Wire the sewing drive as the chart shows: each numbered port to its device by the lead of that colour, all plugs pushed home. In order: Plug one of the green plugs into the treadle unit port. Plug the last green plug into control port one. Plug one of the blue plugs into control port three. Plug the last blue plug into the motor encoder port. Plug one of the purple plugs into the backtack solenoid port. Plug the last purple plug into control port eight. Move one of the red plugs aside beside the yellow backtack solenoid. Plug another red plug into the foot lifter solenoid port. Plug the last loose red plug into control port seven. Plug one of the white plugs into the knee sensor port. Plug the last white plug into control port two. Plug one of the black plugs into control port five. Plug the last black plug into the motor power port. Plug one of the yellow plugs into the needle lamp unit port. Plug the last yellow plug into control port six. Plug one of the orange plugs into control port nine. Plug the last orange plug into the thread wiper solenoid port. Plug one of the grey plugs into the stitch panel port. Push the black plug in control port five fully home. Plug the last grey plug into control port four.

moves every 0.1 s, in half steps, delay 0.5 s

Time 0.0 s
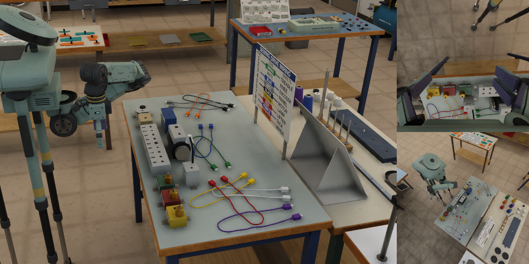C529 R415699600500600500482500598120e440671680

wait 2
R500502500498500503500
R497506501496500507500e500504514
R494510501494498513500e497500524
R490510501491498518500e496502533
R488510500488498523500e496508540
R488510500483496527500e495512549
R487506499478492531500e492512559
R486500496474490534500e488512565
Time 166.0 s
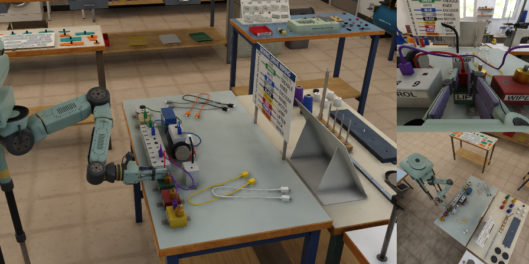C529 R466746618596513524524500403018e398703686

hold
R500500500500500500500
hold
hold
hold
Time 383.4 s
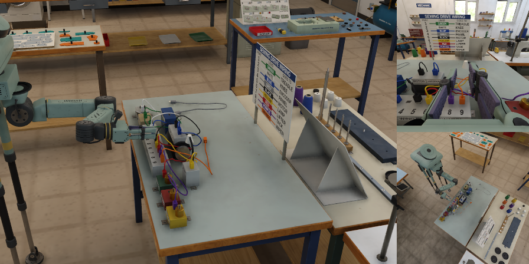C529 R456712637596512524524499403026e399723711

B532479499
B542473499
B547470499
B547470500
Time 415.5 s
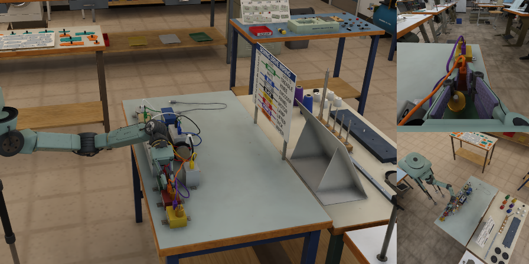C529 R474745599524543413404499474018e382753682

R493468526
R488432546e494464529
R490408539501500498500e505444526
R495400516502502497500
R499410502507508488500
R500422500514514478500
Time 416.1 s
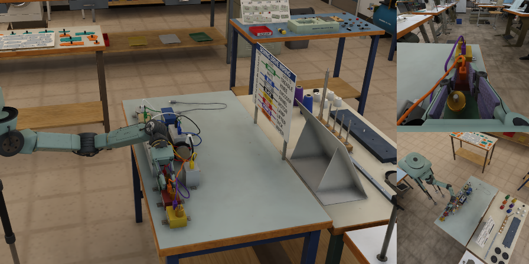C529 R474745599524543413404499474025e382753682

R500434500516518475500
R500444500515518472500
R500444500515520472500
R500450500515518476500e515450491
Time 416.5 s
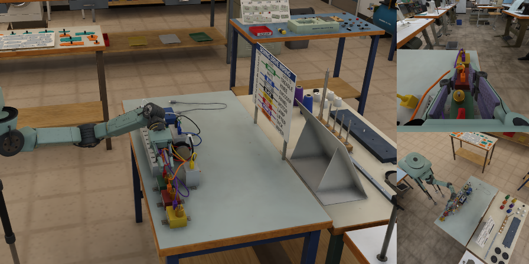C529 R472727606524544413403501474025e383743686

R500468500509512485500e508466495
Re504488498
hold
hold
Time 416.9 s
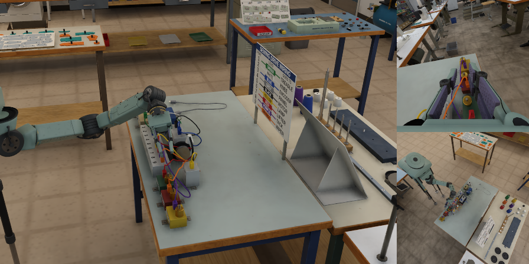C529 R472712606522549415403521487025e388732685

hold
R500500500 B501502500
B502505500
B502509500
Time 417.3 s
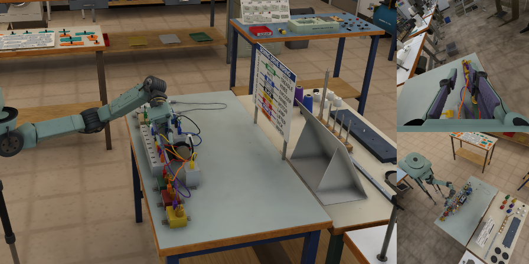C529 R472705606520552417405533498025e390725683

B503512500
B504515500
B505518500
B506521500
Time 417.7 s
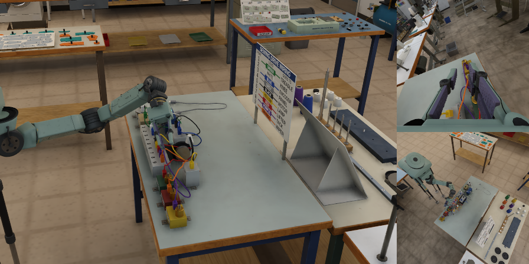C529 R472705606520552417405533497025e390725683

B507525500
B508527501
B509530501
B509532500
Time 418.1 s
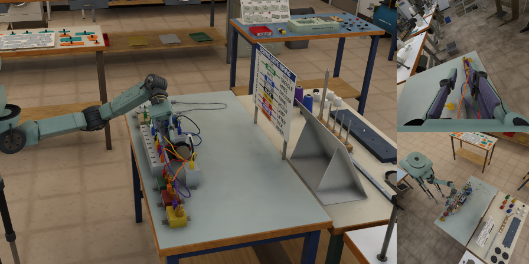C529 R473705612520552417405532497025e391725688

B510534500
B511537500
B511539500
B511540500
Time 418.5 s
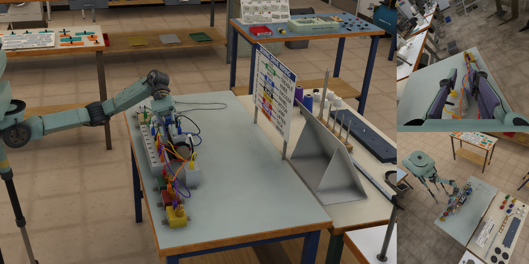C529 R475705624520552417405532497025e392725699

B511541501
B512544501
B513544500
B513545500
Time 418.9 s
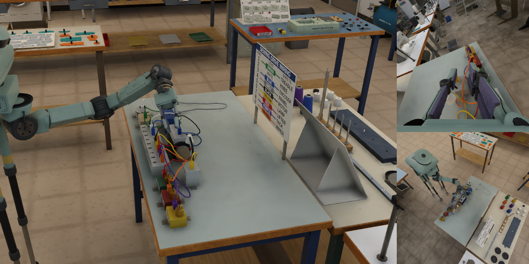C529 R477705640520552417405532497025e394725715

B513545500
B513545501
B513546500
B513545500
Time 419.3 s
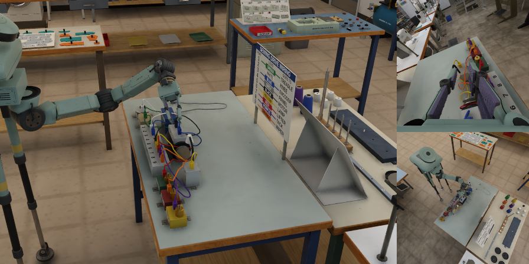C529 R479705659520552417405532497025e396725733

B512544500
B512543501
B512542501
B512541500
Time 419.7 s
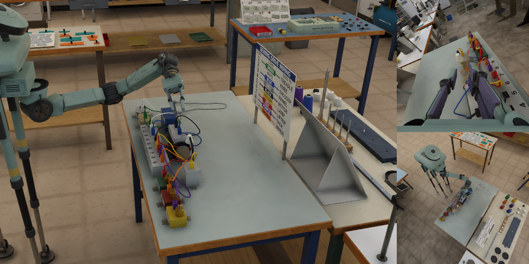C529 R482705679520552417405532497025e399725753

B511540500
B510537500
B510535500
B510533500
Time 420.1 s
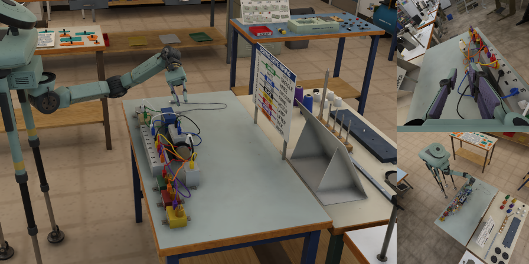C529 R484705699521552417405533497025e401725773

B509530501
B508528501
B507525500
B506522500
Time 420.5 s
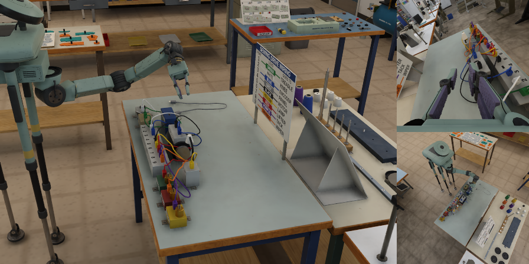C529 R486705717521552417405533497025e404725791

B505519500
B504516500
B504512500
B503508500
